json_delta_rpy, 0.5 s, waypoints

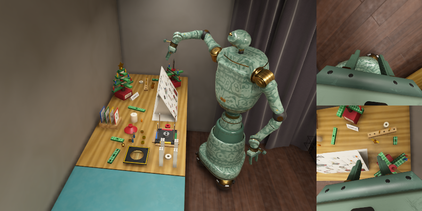R 336 -593 1129, 38 -18 -91, -44 -90 -1, 46. L 24 339 496, -5 19 -98, 100 2 -5, 54. Base. Camera 1343 1127 1954, -39 -73 -56, -88 47 0

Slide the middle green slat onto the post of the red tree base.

{"right": {"position": {"x": 3.5, "y": 1.5, "z": -20.1}, "rotation": {"roll": 0.4, "pitch": 0.7, "yaw": -5.0}}, "left": {"rotation": {"roll": -0.1, "pitch": -0.4, "yaw": 0.4}}, "base": {"forward": 0.0, "left": 0.1, "turn_left": 0.0}}
